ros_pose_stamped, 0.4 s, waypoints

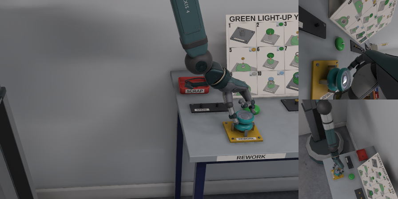R 674 -73 64, 26 -45 -85, 88 48 1, 44, tips 15 7 124, 15 87 125, 6 44 74. Camera 263 -808 627, 14 83 -53, 98 -17 -2
pose: {position: {x: 0.6736, y: -0.0727, z: 0.0642}, orientation: {x: 0.491, y: 0.828, z: -0.134, w: 0.236}}
gripper: {position: 0.0435}
thumb: {thumb_x: 0.0155, thumb_y: 0.0067, thumb_z: 0.1242}
index: {index_x: 0.0150, index_y: 0.0869, index_z: 0.1254}
middle: {middle_x: 0.0064, middle_y: 0.0436, middle_z: 0.0743}

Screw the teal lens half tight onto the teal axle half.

pose: {position: {x: 0.6711, y: -0.0719, z: 0.0626}, orientation: {x: 0.361, y: 0.817, z: -0.182, w: 0.410}}
thumb: {thumb_x: 0.0150, thumb_y: 0.0063, thumb_z: 0.1243}
index: {index_x: 0.0150, index_y: 0.0874, index_z: 0.1254}
middle: {middle_x: 0.0064, middle_y: 0.0437, middle_z: 0.0744}
